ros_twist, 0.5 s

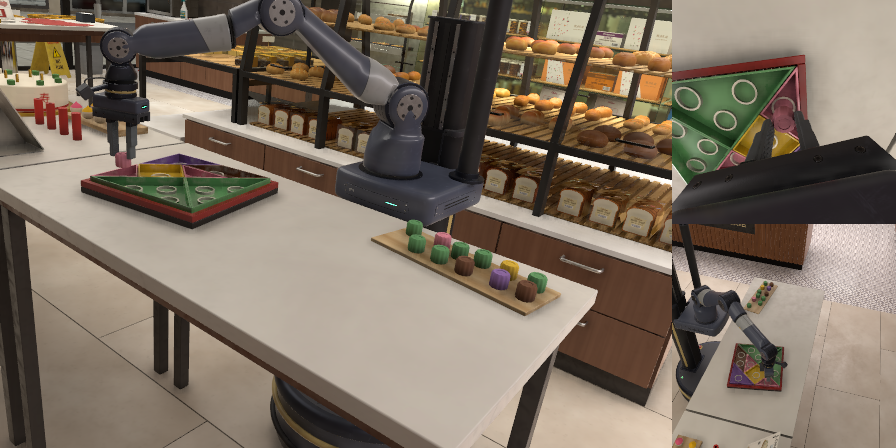R 587 -363 905, -1 0 -100, 36 -93 0, 32. Base. Camera 1285 745 1269, -75 -55 -36, -62 78 11

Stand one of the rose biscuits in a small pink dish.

twist: {linear: {x: 0.001, y: 0.003, z: -0.058}, angular: {x: 0.00, y: 0.00, z: 0.00}}
gripper: {position: 0.027}
cmd_vel: {linear: {x: 0.000, y: 0.000}, angular: {z: 0.000}}
